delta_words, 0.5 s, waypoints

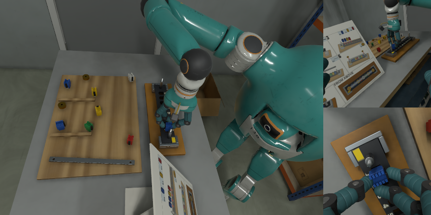R 106 517 354, -7 100 -3, -96 -6 26, 8, tips 0 -13 145, 12 20 147, -12 3 142. L 387 370 41, -80 20 56, 60 28 75, 126, tips 0 75 145, 12 -74 147, -12 -74 147. Base. Camera 1439, 12 78 62, 99 -15 0

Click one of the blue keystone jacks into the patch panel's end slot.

R down 8 tipaway 0 close 8t500513494i500478491m500501500 L right 0 B500500500
